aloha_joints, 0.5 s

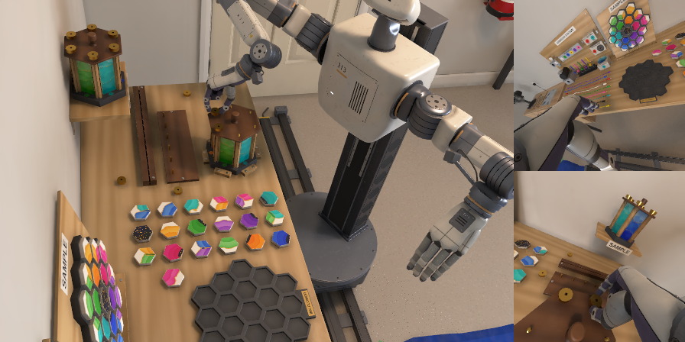R joints 128 52 -120 142 65 -93 132, 438 -228 173, 20 5 -98, 74 -66 11, 10, tips 14 29 124, 16 65 125, 6 44 66, -10 42 58, -22 40 53. L joints 89 93 -53 105 92 -89 13, 429 499 308, 0 0 -100, -100 0 0, 96, tips 15 12 123, 21 -106 124, 4 -106 125, -13 -107 122, -28 -104 102. Torso joints 626. Base. Camera 1175 665 1197, -49 -46 -74, -76 64 11
[1.551, 1.625, -0.922, 1.838, 1.599, -1.546, 0.223, 1.00, 0.015, 0.012, 0.123, 0.021, -0.106, 0.124, 0.004, -0.106, 0.125, -0.013, -0.107, 0.122, -0.028, -0.104, 0.102, 2.242, 0.903, -2.103, 2.486, 1.136, -1.625, 2.303, 0.11, 0.014, 0.029, 0.124, 0.016, 0.065, 0.125, 0.006, 0.044, 0.066, -0.010, 0.042, 0.058, -0.022, 0.040, 0.053, 0.626, 0.000, 0.000, 0.000]

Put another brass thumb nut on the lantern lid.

[1.551, 1.625, -0.922, 1.838, 1.599, -1.546, 0.224, 1.00, 0.015, 0.012, 0.123, 0.021, -0.106, 0.124, 0.004, -0.106, 0.125, -0.013, -0.107, 0.122, -0.028, -0.104, 0.102, 2.234, 0.905, -2.108, 2.487, 1.125, -1.624, 2.306, 0.00, 0.016, 0.035, 0.123, 0.016, 0.060, 0.124, 0.006, 0.045, 0.066, -0.010, 0.042, 0.058, -0.021, 0.040, 0.053, 0.626, 0.000, 0.000, 0.000]
